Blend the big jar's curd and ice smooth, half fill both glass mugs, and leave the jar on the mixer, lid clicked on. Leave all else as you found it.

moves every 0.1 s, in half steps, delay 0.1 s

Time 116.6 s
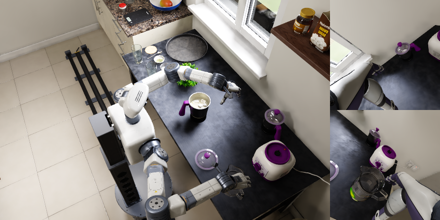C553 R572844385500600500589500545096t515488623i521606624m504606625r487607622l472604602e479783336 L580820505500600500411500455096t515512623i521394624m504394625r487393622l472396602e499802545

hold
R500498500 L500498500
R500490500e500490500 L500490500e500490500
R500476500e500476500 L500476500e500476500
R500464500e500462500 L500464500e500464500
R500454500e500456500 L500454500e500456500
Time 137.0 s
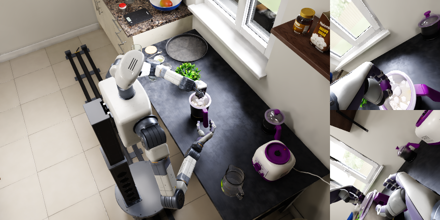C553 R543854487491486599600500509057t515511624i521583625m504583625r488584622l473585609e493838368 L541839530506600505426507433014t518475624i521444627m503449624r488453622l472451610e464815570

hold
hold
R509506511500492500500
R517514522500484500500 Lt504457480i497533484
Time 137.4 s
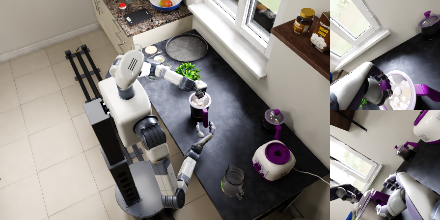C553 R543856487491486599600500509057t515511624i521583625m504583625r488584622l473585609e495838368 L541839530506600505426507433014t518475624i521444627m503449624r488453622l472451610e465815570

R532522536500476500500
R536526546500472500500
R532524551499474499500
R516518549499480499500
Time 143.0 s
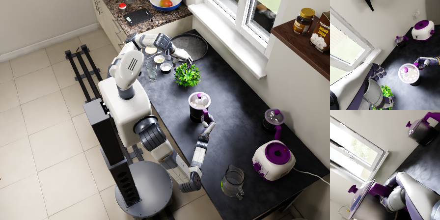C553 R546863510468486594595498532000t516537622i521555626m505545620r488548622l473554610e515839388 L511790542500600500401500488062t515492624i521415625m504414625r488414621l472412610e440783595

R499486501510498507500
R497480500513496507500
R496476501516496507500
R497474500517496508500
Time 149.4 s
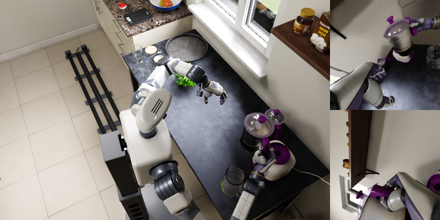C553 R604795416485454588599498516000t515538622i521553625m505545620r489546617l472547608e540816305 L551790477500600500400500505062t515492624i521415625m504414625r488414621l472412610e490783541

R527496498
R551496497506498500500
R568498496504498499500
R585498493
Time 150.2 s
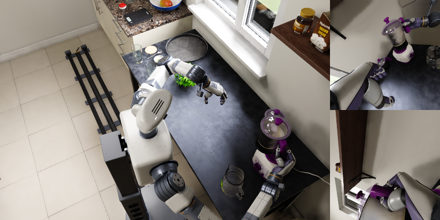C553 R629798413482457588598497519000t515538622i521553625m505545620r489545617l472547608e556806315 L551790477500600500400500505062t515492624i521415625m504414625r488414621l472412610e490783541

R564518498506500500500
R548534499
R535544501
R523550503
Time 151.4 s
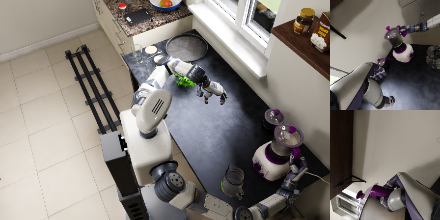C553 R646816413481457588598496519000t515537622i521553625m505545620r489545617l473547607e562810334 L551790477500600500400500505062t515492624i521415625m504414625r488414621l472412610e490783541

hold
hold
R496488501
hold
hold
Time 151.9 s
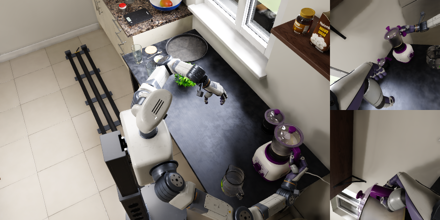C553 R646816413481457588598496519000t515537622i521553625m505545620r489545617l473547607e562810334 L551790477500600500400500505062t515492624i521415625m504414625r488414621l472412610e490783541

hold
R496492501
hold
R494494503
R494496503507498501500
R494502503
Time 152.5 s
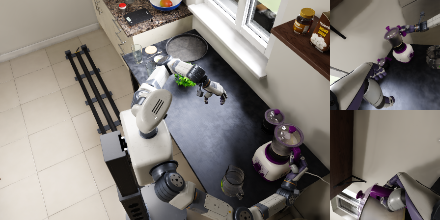C553 R646816413481457588598496519000t515537622i521553625m505545620r489545617l473547607e562810334 L551790477500600500400500505062t515492624i521415625m504414625r488414621l472412610e490783541

R494506503
R493508504
R494506503
R496504501
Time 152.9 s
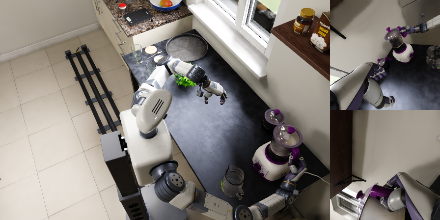C553 R645818414480457588598496520000t515537622i521553625m505545620r489545617l473547607e562811336 L551790477500600500400500505062t515492624i521415625m504414625r488414621l472412610e490783541

R496504501
R494506503
R496506501
R494510503t506533484l497498500
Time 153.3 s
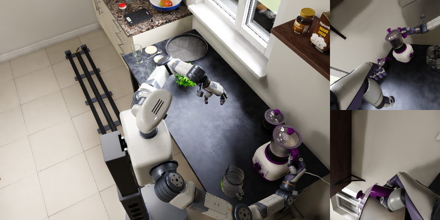C553 R645820414480457588598496520000t515538622i521553625m505545620r489545617l473547607e562812338 L551790477500600500400500505062t515492624i521415625m504414625r488414621l472412610e490783541

R496512504
R496516504
R496518507
hold
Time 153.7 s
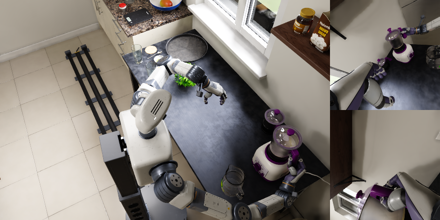C553 R645821413480455587598495519000t516538622i521553625m505545620r489545618l472548608e562813340 L550790477500600500400500505062t515492624i521415625m504414625r488414621l472412610e490783541

R496514510
hold
hold
Rt504532485l499497499
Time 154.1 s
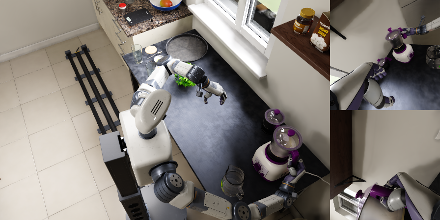C553 R645821413480454587598495519000t516538622i521553625m505545620r489545618l472548608e562813341 L550790477500600500400500505062t515492624i521415625m504414625r488414621l472412610e490783541

hold
hold
R493512510
R492510509497504503500
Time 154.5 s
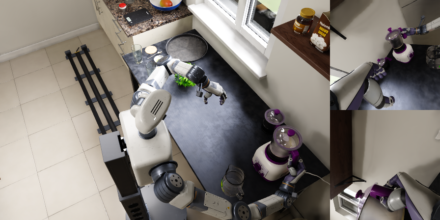C553 R645821413480454587598495520000t516538622i521553625m505545620r489545618l472548608e562813341 L550790477500600500400500505062t515492624i521415625m504414625r488414621l472412610e490783541

R489510509497508503500
R489510509497510503500l500497499
R489510509497510503500
R487508510496510501500
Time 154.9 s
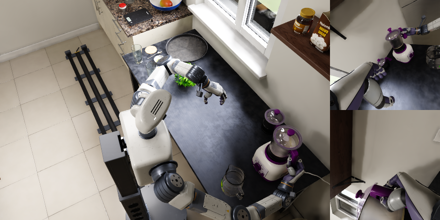C553 R644821413485455588599496515000t516538622i521553625m505545620r489545618l472547608e560814335 L550790477500600500400500505062t515492624i521415625m504414625r488414621l472412610e490783541

R486508509496510501500
R487508507496510501500
R489508506497508503500
R490508507497506503500
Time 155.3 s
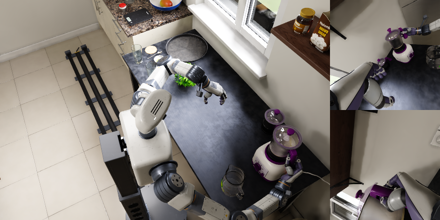C553 R643821413490457590600496509000t516538622i521553625m505545620r489546618l472547608e558815331 L550790477500600500400500505062t515492624i521415625m504414625r488414621l472412610e490783541

hold
hold
hold
hold
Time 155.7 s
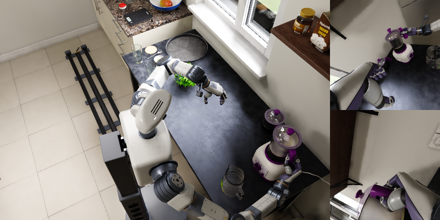C553 R642821413493458590600496506000t516538622i521553625m505545620r489546618l472547608e557816329 L550790477500600500400500505062t515492624i521415625m504414625r488414621l472412610e490783541

hold
R499504504501498501500
R500498503503496503500
R503492503504492501500
R507486501507488501500
R511486503508482500500
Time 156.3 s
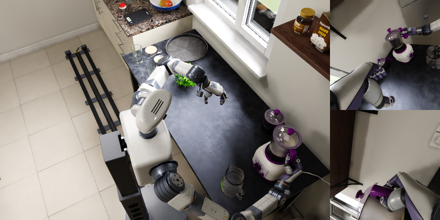C553 R643820413491457590600497509000t516538622i521553625m505545620r489546618l472547608e558815330 L551790477500600500400500505062t515492624i521415625m504414625r488414621l472412610e490783541

R514486503506480500500
R513490504506482500500
R507494504504486501500
R500500503
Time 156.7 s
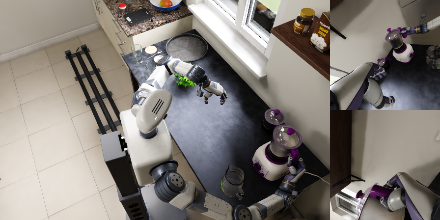C553 R646820413480457588598496520000t516537622i521553625m505545620r489545618l473547608e562811337 L551790477500600500400500505062t515492624i521415625m504414625r488414621l472412610e490783541

R499502501
R496504501
R496506501
R496504501504500501500
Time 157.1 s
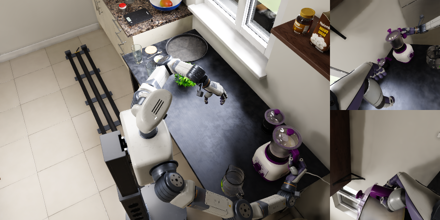C553 R646822414477458588597496523000t516537622i521553625m505545620r489545618l473547608e564811342 L551790477500600500400500505062t515492624i521415625m504414625r488414621l472412610e490783541

R497504500503500500500
R497506500
R497508500501500501500
hold
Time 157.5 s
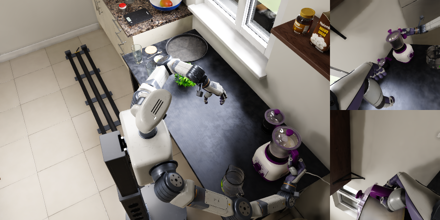C553 R646823414477458588597495524000t516537622i521553625m505545620r489545618l473547608e564812344 L550790477500600500400500505062t515492624i521415625m504414625r488414621l472412610e490783541

hold
hold
hold
hold
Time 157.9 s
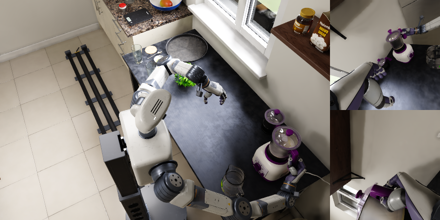C553 R646823414477458588597495524000t516537622i521553625m505545620r489545618l473547608e564812344 L550790477500600500400500505062t515492624i521415625m504414625r488414621l472412610e490783541

hold
hold
hold
hold
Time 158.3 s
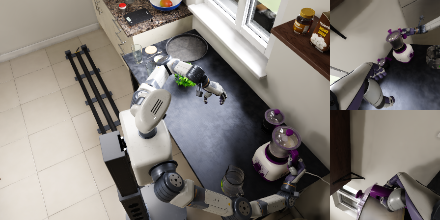C553 R646823414477458588597495524000t516538622i521553625m505545620r489545618l473547608e564812344 L550790477500600500400500505062t515492624i521415625m504414625r488414621l472412610e490783541

hold
hold
hold
Rt503532485
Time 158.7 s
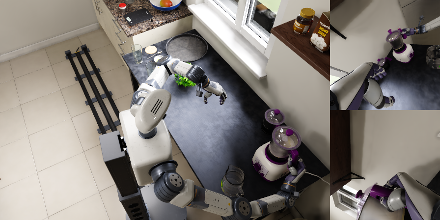C553 R646823414477458588597495524000t516538622i521553625m505545620r489545618l473547608e564812344 L550790477500600500400500505062t515492624i521415625m504414625r488414621l472412610e490783541

hold
hold
hold
R501496501506500503500
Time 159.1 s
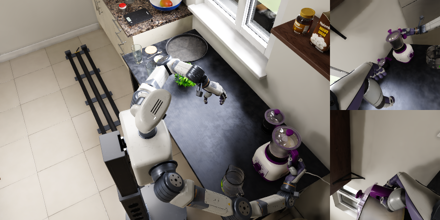C553 R646823414477458588597495524000t516537622i521553625m505544620r489545618l473547608e564812344 L550790477500600500400500505062t515492624i521415625m504414625r488414621l472412610e490783541

hold
hold
hold
R497496500
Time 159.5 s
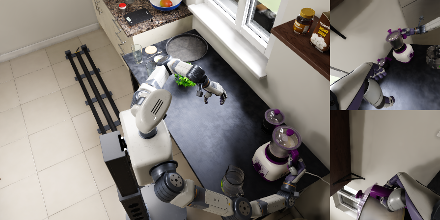C553 R646823414477457587597496524000t516537622i521553625m505544620r489545618l473547608e564812344 L551790477500600500400500505062t515492624i521415625m504414625r488414621l472412610e490783541

R499494501506500503500
hold
hold
hold
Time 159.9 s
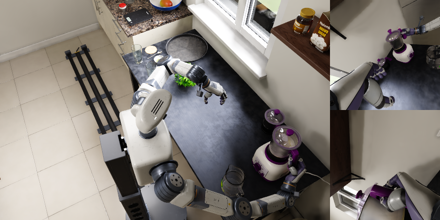C553 R646823414477457587597496524000t516537622i521553625m505544620r489545618l473547608e564812344 L551790477500600500400500505062t515492624i521415625m504414625r488414621l472412610e490783541

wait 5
R497498500500500500500t502527489i498475488r498511506
Rt501511497i499490496m500499500r499504503l500499500
Rt500499500i500501500m500501500r500501500l500501500
Rt500497500i500502499m500503500r500503500l500502500
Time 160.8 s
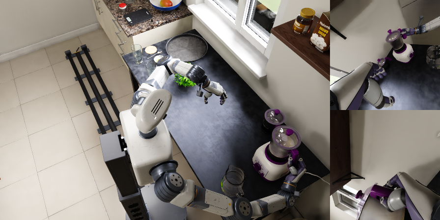C553 R646823414476458588597496524000t515537622i521554626m505544620r489545618l472547608e564811344 L551790477500600500400500505062t515492624i521415625m504414625r488414621l472412610e490783541

Rt500496500i500503499m500506500r500505500l500504500
Rt500483501i500520500m500519503r499524503l499526501
Rt501469501i500530499m500531505r499530504l501537501
Rt500477501i500523500m499525504l501528501
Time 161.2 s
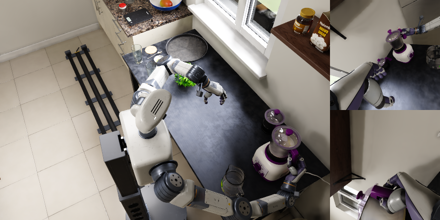C553 R646822414477457587597496524012t515529623i521561625m505553621r488554619l471556609e564812344 L550790477500600500400500505062t515492624i521415625m504414625r488414621l472412610e490783541

Rt500492500i500510500m499518502r500514501l501511499
R500502500m499509501r500508500l500503500
Ri500499500
Rr500503500
